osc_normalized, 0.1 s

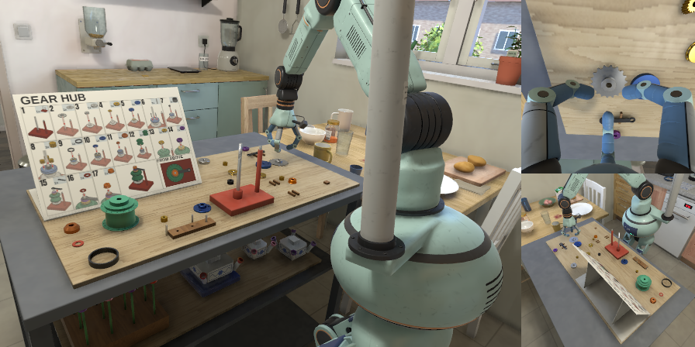R 471 -212 62, 1 0 -100, 53 85 0, 44, tips 0 -30 133, 26 15 133, -26 15 133. Base. Camera -295 715 466, 62 -68 -39, -71 -70 8

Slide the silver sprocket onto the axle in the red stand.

[0.000, 0.000, 0.000, 0.000, 0.000, 0.000, 0.38, 0.000, 0.000, 0.000, 0.000, 0.000, 0.000, 0.000, 0.000, 0.000, 0.000, 0.000, 0.000]
